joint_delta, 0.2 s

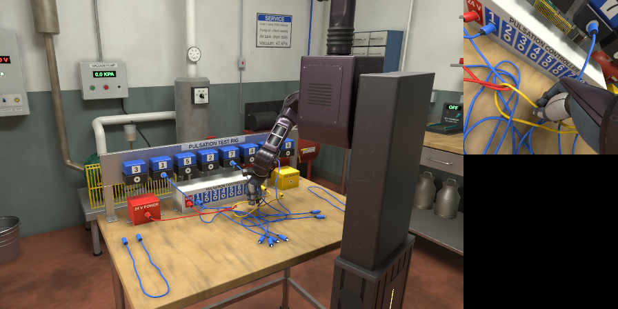R joints 71 24 -130 103 -149 66 -43, 401 -74 867, -16 14 -98, 89 -40 -21, 0, tips 13 36 105, 18 41 105, 3 38 106, -11 38 102, -24 40 91. Torso joints 834. Base. Camera -391 826 1414, 68 -68 -28, -71 -71 0

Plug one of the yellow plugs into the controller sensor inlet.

R490539512549516533557500t501509497i499495498m500497498r500500500l500500500 B500500500
